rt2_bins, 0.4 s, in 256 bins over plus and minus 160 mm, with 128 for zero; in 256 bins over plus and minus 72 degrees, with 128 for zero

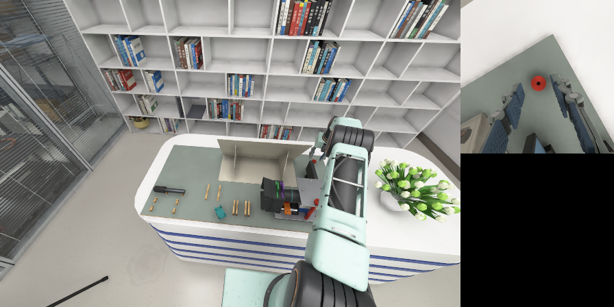R 729 -271 65, 25 -7 -97, -26 -97 0, 45. Base. Camera 0 144 788, 69 7 -72, 11 -99 0

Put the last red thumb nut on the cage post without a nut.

0 127 127 106 128 128 128 172 128 128 128
